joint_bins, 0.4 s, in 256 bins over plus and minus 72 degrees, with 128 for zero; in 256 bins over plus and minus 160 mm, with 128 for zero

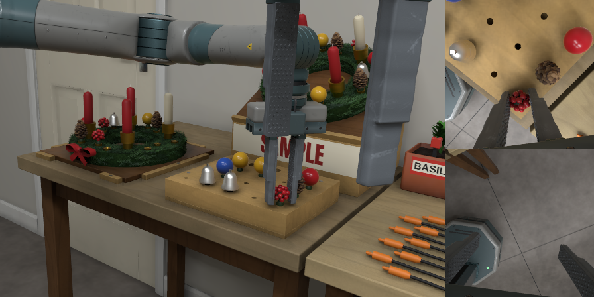R joints -19 125 25 120 -60 76 -140, 457 -394 268, 0 0 -100, 0 -100 0, 128. L joints 84 10 -86 81 -97 92 -28, 644 -28 64, 0 0 -100, 99 -15 0, 30. Torso joints 616. Base. Camera 244 -697 358, 38 89 -26, 92 -38 4

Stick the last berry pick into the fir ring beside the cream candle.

128 128 128 128 128 128 128 255 134 128 131 129 133 133 128 0 128 128 128 128
